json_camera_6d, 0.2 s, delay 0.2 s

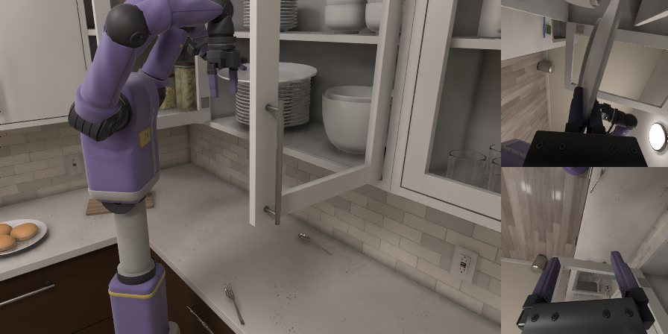R -63 -184 931, 4 95 32, 53 -29 80, 68. L -27 -312 1249, 67 51 -54, 18 -82 -54, 5. Camera 878, 0 -94 -34
{"right": {"position": [-0.063, -0.184, 0.931], "rotation": [-0.848, -0.138, 0.512, 0.529, -0.290, 0.798], "gripper": 0.068}, "left": {"position": [-0.027, -0.312, 1.249], "rotation": [0.721, -0.262, 0.642, 0.182, -0.821, -0.540], "gripper": 0.005}}

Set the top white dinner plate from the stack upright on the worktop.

{"right": {"position": [-0.042, -0.152, 0.918], "rotation": [-0.770, -0.153, 0.620, 0.636, -0.267, 0.724], "gripper": 0.068}, "left": {"position": [-0.033, -0.234, 1.207], "rotation": [0.861, -0.193, 0.470, 0.118, -0.824, -0.554], "gripper": 0.000}}
